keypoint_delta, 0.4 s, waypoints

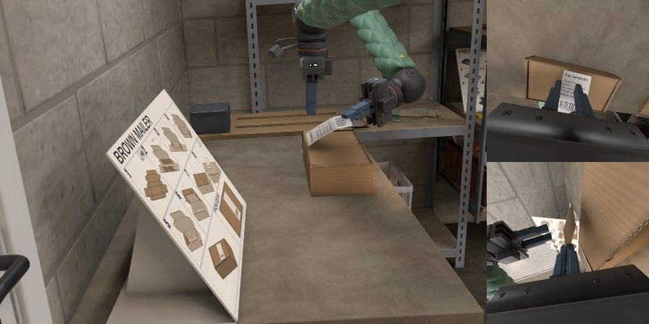R 231 327 1250, -83 21 -51, 18 98 11, 0. L 138 290 1214, -4 100 0, 5 0 100, 25. Base. Camera 463, -2 32 95, 100 6 0

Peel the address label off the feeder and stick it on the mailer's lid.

R500500500502505498501496497 L500500500 B500500500
